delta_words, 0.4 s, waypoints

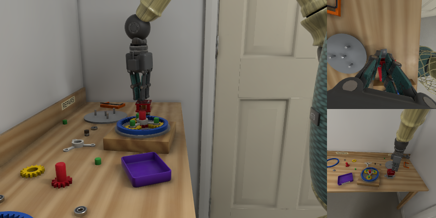R -81 202 987, 3 100 5, 90 0 -45, 14. Camera 295, 0 25 97, 100 0 0

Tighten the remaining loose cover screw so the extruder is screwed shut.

R left 13 away 1 ccw 54
